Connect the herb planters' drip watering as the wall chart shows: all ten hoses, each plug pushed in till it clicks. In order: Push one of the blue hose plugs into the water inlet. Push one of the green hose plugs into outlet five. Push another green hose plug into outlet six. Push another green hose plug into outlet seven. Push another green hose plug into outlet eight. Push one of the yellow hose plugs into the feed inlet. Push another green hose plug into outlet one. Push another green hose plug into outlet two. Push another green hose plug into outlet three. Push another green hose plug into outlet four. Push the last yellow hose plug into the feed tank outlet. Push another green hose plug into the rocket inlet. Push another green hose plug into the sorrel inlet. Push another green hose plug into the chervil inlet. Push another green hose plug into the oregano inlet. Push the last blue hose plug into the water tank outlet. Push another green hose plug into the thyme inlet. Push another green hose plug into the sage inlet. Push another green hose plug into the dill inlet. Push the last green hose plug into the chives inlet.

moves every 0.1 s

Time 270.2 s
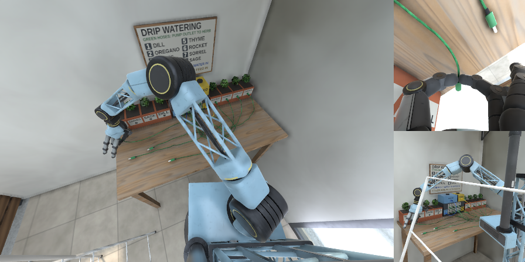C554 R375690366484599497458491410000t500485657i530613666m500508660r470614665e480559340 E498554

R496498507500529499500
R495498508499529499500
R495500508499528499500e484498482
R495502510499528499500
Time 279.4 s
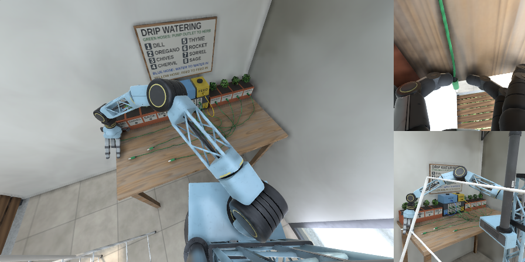C554 R360703371482598491513494401025t500475657i530622659m500523660r470625657e471582349 E498554

Rt500504501m500495500
Rt500503501i500503497m500495500
Rt500502501m500495500
Rt500502501m500495500
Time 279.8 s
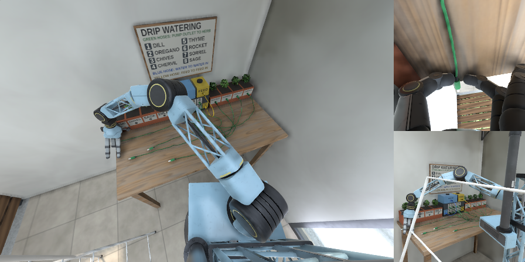C554 R360703371482598491513493401015t500479657i530621660m500517660r470625657e472582349 E498554

Rt500503501m500495500
Rt500503501m500495500
Rt500504500m500495500
Rt500504500m500495500
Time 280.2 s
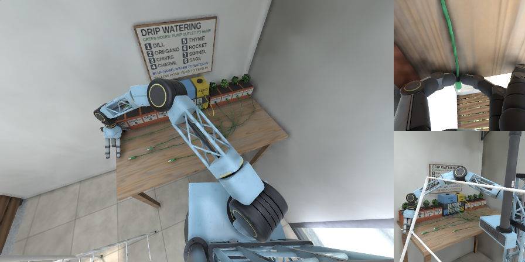C554 R360703371482598491513493401006t500482657i530621660m500512660r470625657e472582349 E498554

Rt500504500m500495500
Rt500500499m500498499
Rt500503498i500501499m500493495r500497503
Rt500506496i500497503m500488491r500493506
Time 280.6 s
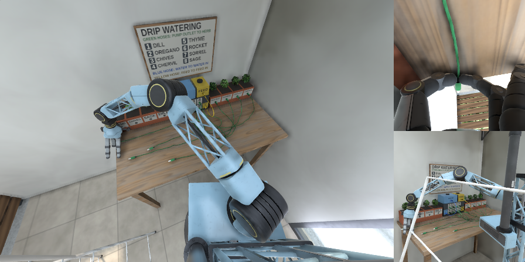C554 R360704371482598491513493401002t500483656i530620661m500509659r470624658e472582349 E498554

R500502499t500508496i500493505m500487491r500491507
Rt500509496i500492506m500487493r500492506
Rt500508497i500492506m500488494r500492506
Rt500508497i500492506r500492505
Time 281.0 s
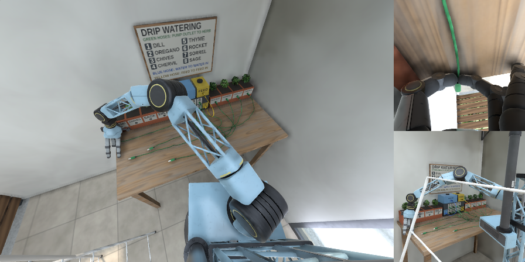C554 R360704371482598490513493401000t500484656i530615665m500507658r470613666e471583349 E498554

Rt500509496r500492505
R501497499500501500500i500493505m500487493r500492505
R502488497501503500500t500507497m500489495r500492505
R503481496501509500500t500505498i500496503m500493497r500492504
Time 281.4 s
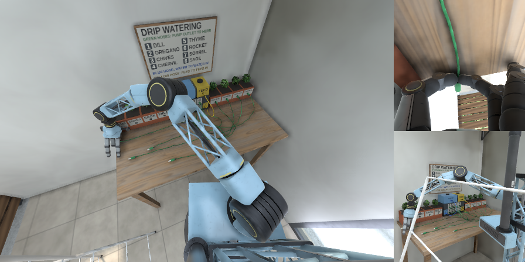C554 R360701370482598491510493401000t500484657i530610669m500507659r470603672e472581348 E498554

R504480496500519499500t500503499i500501499m500496499r500497501
R506485497499527498500i500504497r500503498
R505488496499530498500i500505496r500508496
R506489496499530498500i500507495r500508496
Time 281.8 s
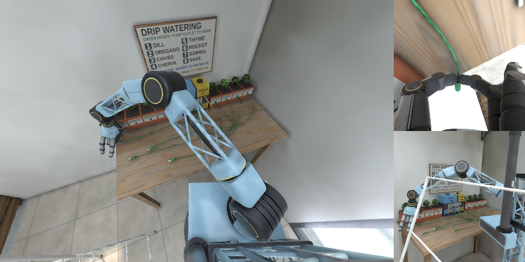C554 R362695369482598497472492404001t500483658i530610669m500507660r470606671e472571342 E498554

R507490498499530498500i500508494r500507496
R508492499499530498500t500504498r500505497
R509493499498530498500r500504497
R510495501498529498500i500504497r500503498
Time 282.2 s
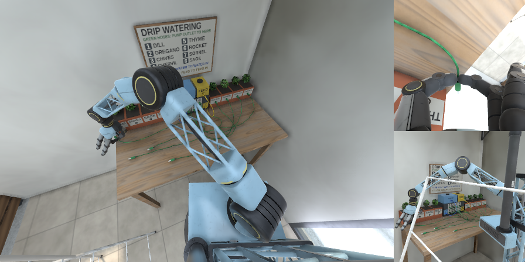C554 R366692369484599502434491425001t500484658i530615666m500507660r470612667e470563335 E498554

R511497504498529498500r500502498
R509499508498529499500
R507502513498528499500
R504504519499521499500
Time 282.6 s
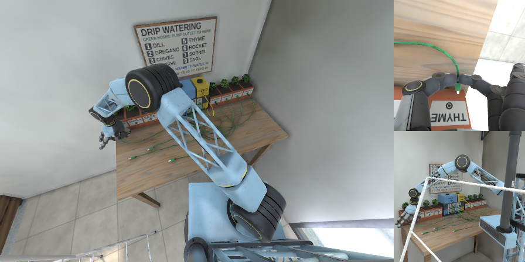C554 R369692373487599506410490458001t500484658i530618663m500507660r470613666e468560330 E498554

R499505522499511500500
R498504519500503500500
hold
Rr500499501
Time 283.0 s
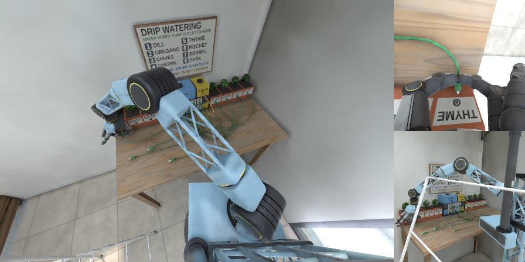C554 R369693379487599506408490463001t500484658i530618663m500507660r470613666e467564332 E498554

Ri500498501r500497502
Ri500497502r500495503
Rr500495503
R500499500i500495504r500496503
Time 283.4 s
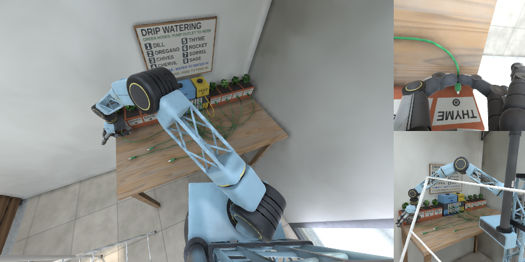C554 R369693379487599506408490462001t500484658i530615665m500507660r470609668e467564331 E498554

R500498502501501501500
R499497504502501501500
R499496505502502501500i500500499
R499497505503502501500
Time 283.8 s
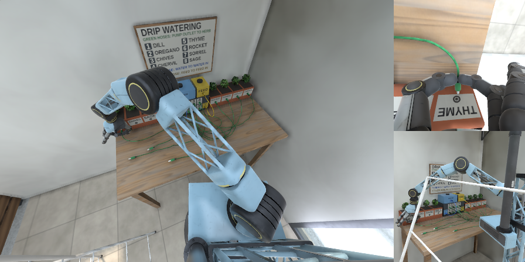C554 R368692381486599509407490464001t500484658i530611668m500507660r470607670e467563331 E498554

R500497505i500501499
R500497504503501501500i500495503
R500497506
R499499505
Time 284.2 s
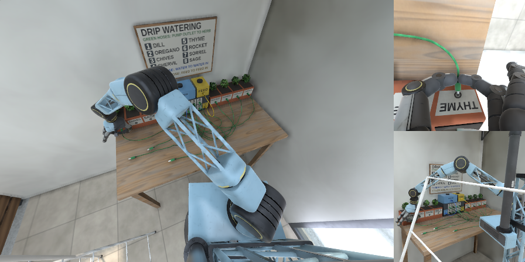C554 R368691383485598512407490465001t500484658i530608670m500507660r470607670e466562330 E498554

R498500506
R498500505
R497498504500498500500
R497497504500495500500
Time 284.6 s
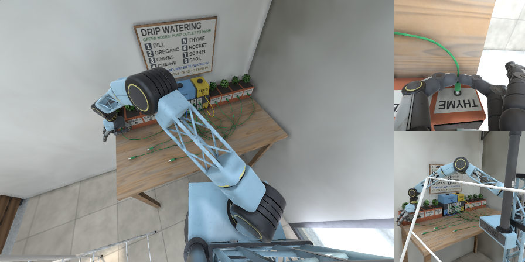C554 R367691384485598512408491463001t500483658i530607670m500507660r470607670e466564331 E498554

R497497505500494500500
R497496506500494500500i500502499r500501499
R497496507500495500500i500503498r500503498
R497497507501496501500i500504498r500504497
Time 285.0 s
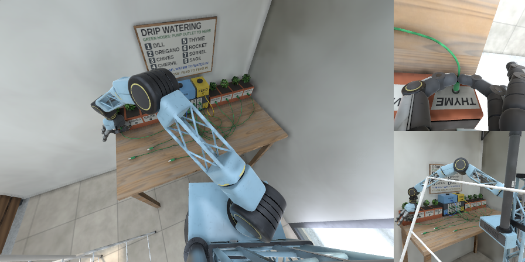C554 R366690386485598510410491457001t500483659i530609669m500507660r470608669e467565333 E498554

R497497509i500504497r500504497
R497497510i500503498r500504498
R497498512i500502498r500503498
R497499510500499500500i500502499
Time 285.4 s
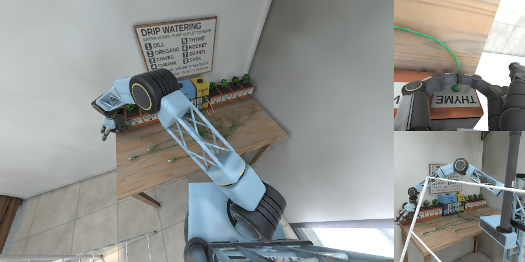C554 R366690387484598510411490456001t500483658i530612666m500507660r470613666e467566334 E498554

R497498510
hold
Rt500506497i500499500m500494497
Ri500499501m500493497r500498501
Ri500499501
R499499505t500504498i500502498m500497498r500502499
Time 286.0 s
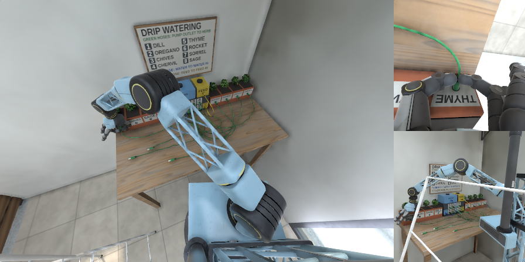C554 R365690387484598510411490455001t500483659i530613666m500507660r470611667e467567334 E498554

R500499502t500500499i500507494m500505500r500508495
R500499498t500497499i500512491m500510500r500510492
R501499496t500496499i500510492m500511500r500509492
R502500493m500508501
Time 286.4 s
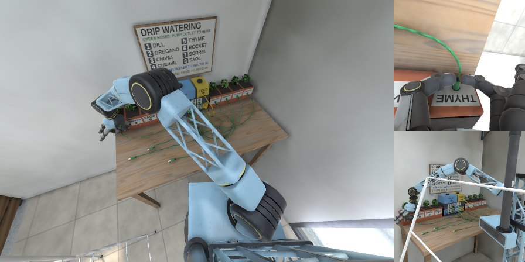C554 R366690386484598510411490455011t500481658i530622659m500515659r470621660e467565333 E498554

R505498491t500498500m500503501r500504497
R510493484500498500500
R516488476500495500500
R524485471501485500500
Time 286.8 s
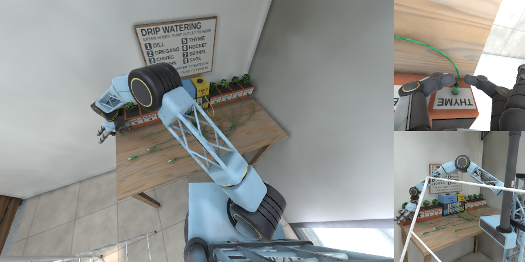C554 R369687380483598510413490452016t500479658i530624657m500519660r470625657e470559330 E498554

R529486471501476500500
R531489475500472500500e532474505
R531492479500471499500e532481509
R531495482500470499500e532486513
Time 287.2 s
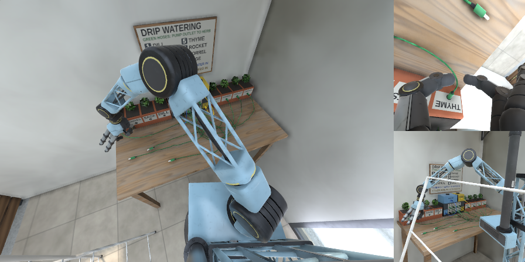C554 R381683369481598505436491424016t500479658i530624657m500519660r470625657e483548331 E498554

R531496485500470500500
R531497488500471500500
R531499489500471500500
R531501490500471500500
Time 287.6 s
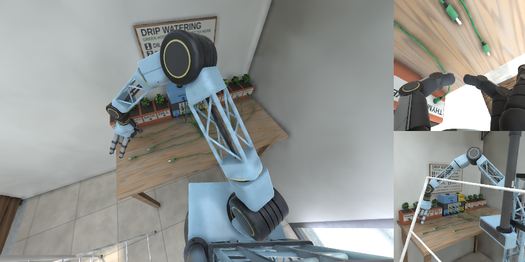C554 R394682363480598498472493404016t500479658i530624657m500519660r470625657e496543337 E498554

R532502492500470500500
R533504493499471500500
R534506494499471500500
R536510495500471500500
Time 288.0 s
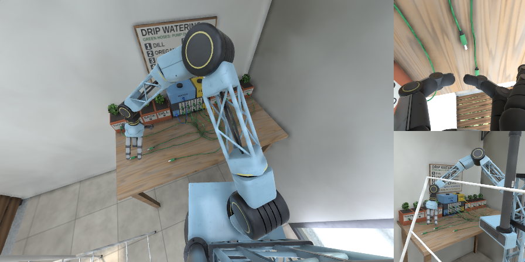C554 R407683360482598490514493401016t500479658i530624657m500519660r470625657e509544345 E498554

R538514497500472500500
R534518500500478500500
R527519503499486500500
R515513501499493500500
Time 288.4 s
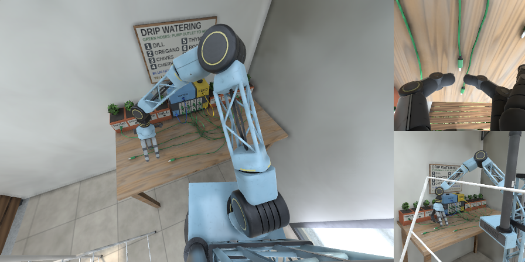C554 R421690359486598486544493411016t500479658i530624657m500519660r470625657e518548352 E498554

hold
hold
hold
R500500501
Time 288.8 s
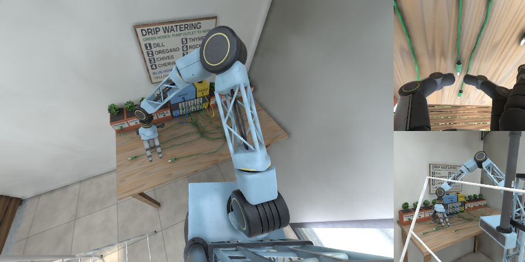C554 R422691359486598485546493412016t500479658i530624657m500519660r470625657e519548353 E498554

hold
R500500501
hold
hold
R500500500
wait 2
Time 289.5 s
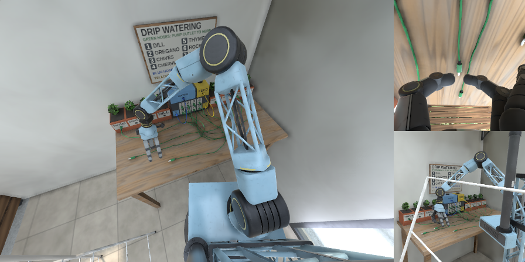C554 R422691359486598485546493412016t500479658i530624657m500519660r470625657e519549354 E498554

R504509500
R508518500
R508526500
R505526500500501500500
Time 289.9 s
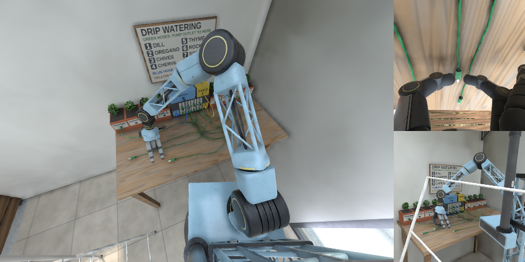C554 R424698360486598485546493412016t500479658i530624657m500519660r470625657e518551356 E498554

R502521500
R501514499
R501507500
Rt500500501
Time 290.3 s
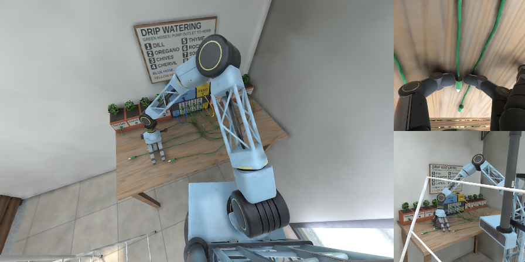C554 R425703360486598485545493411016t500479656i530624657m500518660r470625657e516554357 E498554

Rt500503502m500496500
Rt500504502m500495500
R501503499m500495500
Rt500503501m500495500
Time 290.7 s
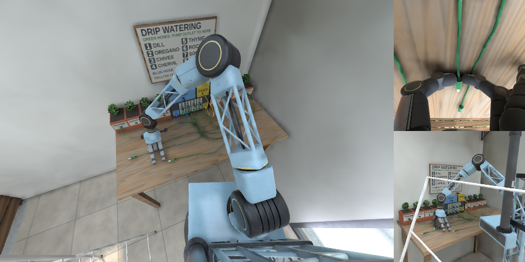C554 R425703360486598486546493411009t500483657i530624657m500515660r470625657e516554357 E498554

Rt500502501m500495500
Rt500499500m500497498
Rt500504498i500495505m500492495r500495504
Rt500507496i500493506m500487492r500493506
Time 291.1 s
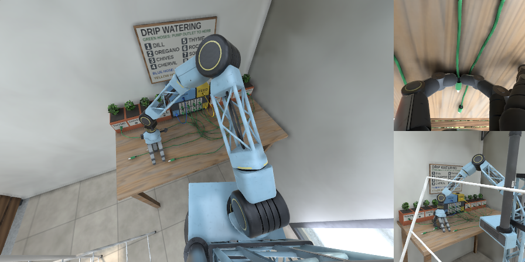C554 R425703360486598485545493411004t500484656i530624658m500511659r470624658e516554357 E498554

Rt500508497i500493506m500486493r500493506
Ri500492506m500488494r500492506
Rt500508497i500492506r500492506
Ri500492506m500488494r500492506
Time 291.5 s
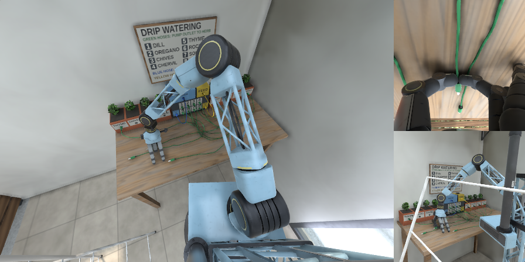C554 R425703360486598485545493411000t500485656i530617663m500508658r470614665e516554357 E498554

Ri500492506r500492505
R501497500t500508497r500492505
R501487501501502500500i500492506r500492505
R500477504501509500500t500509496i500492505r500492504
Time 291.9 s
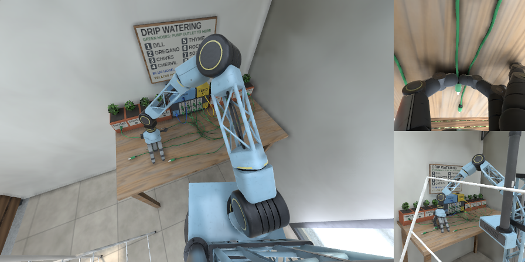C554 R425702360487598485545492411000t500485657i530612668m500508658r470605672e517553356 E498554

R499472506500519500500t500508497i500493504m500489495
R499475510500526499500t500507497m500490495r500496502
R499479513500529498500t500508496i500494503m500488494r500495502
R498484515499529498500t500509495i500494503m500486492
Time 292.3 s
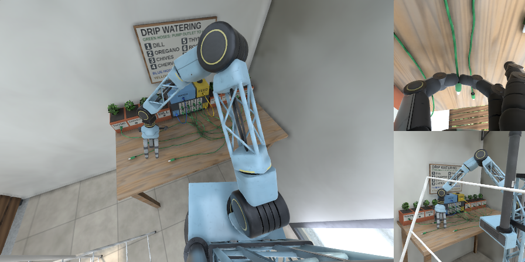C554 R425691364484598490513493401000t500486657i530604672m500509659r470598675e517543348 E498554

R498488518499528499500i500494503
R498493520499528499500i500494503e487489483
R498495519500528498500i500495502m500486492e484491484
R497498519500529498500e483494487
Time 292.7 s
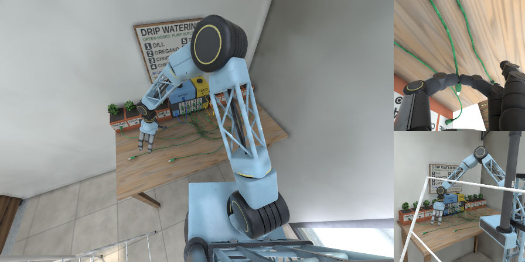C554 R424688371483598496472491404000t500486657i530597676m500509659r470595676e513539342 E498554

R497500520499529499500e483498490
R496502520499529499500
R496502520499528499500
R496503521499528499500
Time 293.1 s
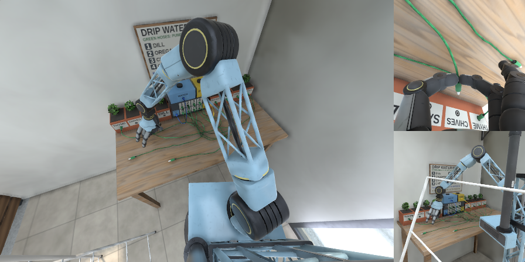C554 R422688380484599501436490424000t500486657i530595676m500509659r470595676e506539338 E498554

R496504523499528499500
R494506525499528499500
R492507528499526499500
R492508528499519500500
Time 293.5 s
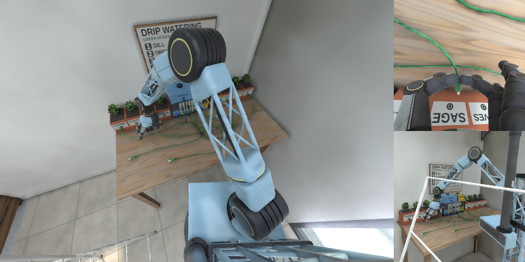C554 R420691390487599505411490455000t500486657i530595676m500509659r470595676e498543338 E498554

R493507525500509500500
R495505517
Rt500508496i500499500m500488494
R500500501t500505497i500499501m500492496r500499501
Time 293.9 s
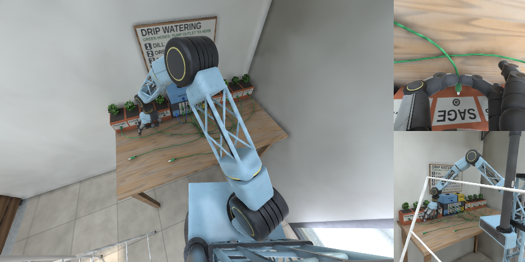C554 R418693398487599506408490463000t500486657i530595676m500509659r470595676e495547341 E498554

Rt500504498m500494497
Rr500499500
R500500500t500505498
Rr500501499
